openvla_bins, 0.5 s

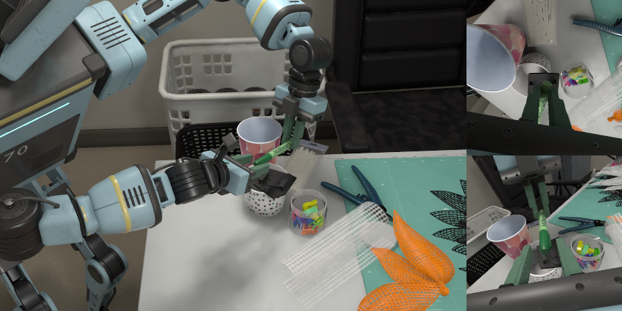R 47 18 1226, 64 -16 75, 73 42 -54, 38. L 130 -32 1295, -16 87 46, 73 42 -54, 14. Camera 957, -2 -78 -62

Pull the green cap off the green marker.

134 125 133 128 128 128 1 128 128 128 128 128 128 1
